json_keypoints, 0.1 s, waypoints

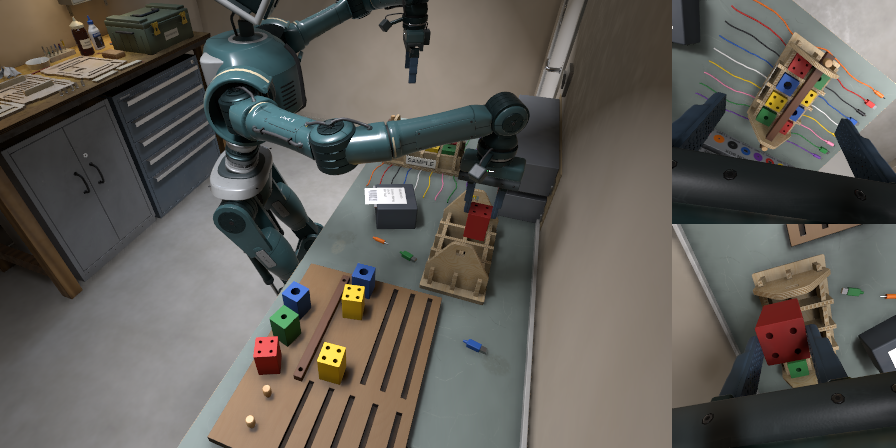R 571 -430 1073, 0 1 -100, -93 36 1, 43. L 468 110 1163, 0 0 -100, 0 100 0, 110. Base. Camera 321 -1100 1599, -6 76 -65, 100 5 -3
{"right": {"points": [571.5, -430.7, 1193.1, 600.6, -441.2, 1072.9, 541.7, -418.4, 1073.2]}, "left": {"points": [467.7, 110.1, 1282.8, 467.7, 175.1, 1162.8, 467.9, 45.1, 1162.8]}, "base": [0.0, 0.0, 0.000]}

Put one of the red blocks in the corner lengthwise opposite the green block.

{"right": {"points": [577.5, -425.6, 1175.2, 602.7, -435.4, 1055.3, 553.4, -415.0, 1055.1]}, "left": {"points": [467.7, 110.1, 1282.7, 467.6, 175.0, 1162.7, 467.8, 45.0, 1162.7]}, "base": [-0.1, -0.2, 0.000]}
